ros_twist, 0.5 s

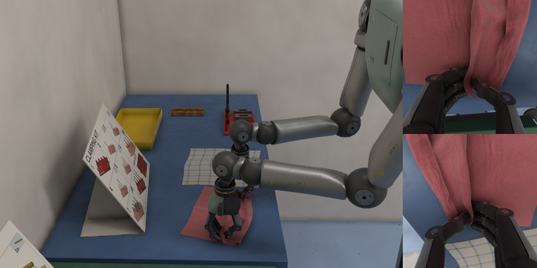R 487 -120 856, 2 -1 -100, 98 -21 2, 1, tips 0 -8 141, 23 8 144, 0 11 144, -23 8 144. L 533 91 855, 3 0 -100, -97 23 -3, 1, tips 0 9 141, 23 -8 144, 0 -10 144, -23 -8 144. Base. Camera 518 1167 1699, 6 -90 -43, -100 -6 -2

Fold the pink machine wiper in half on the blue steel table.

right_twist: {linear: {x: -0.001, y: 0.000, z: 0.026}, angular: {x: -0.01, y: 0.01, z: 0.02}}
right_gripper: {position: 0.001}
right_thumb: {thumb_x: 0.000, thumb_y: 0.004, thumb_z: -0.001}
right_index: {index_x: 0.000, index_y: -0.003, index_z: 0.000}
right_middle: {middle_x: 0.000, middle_y: -0.002, middle_z: 0.000}
right_ring: {ring_x: 0.000, ring_y: -0.005, ring_z: 0.000}
left_twist: {linear: {x: -0.002, y: 0.001, z: 0.029}, angular: {x: 0.00, y: 0.03, z: 0.00}}
left_gripper: {position: 0.000}
left_thumb: {thumb_x: 0.000, thumb_y: -0.003, thumb_z: 0.001}
left_index: {index_x: 0.000, index_y: 0.003, index_z: 0.000}
left_middle: {middle_x: 0.000, middle_y: 0.002, middle_z: 0.000}
left_ring: {ring_x: 0.000, ring_y: 0.004, ring_z: 0.000}
cmd_vel: {linear: {x: 0.000, y: 0.000}, angular: {z: 0.000}}
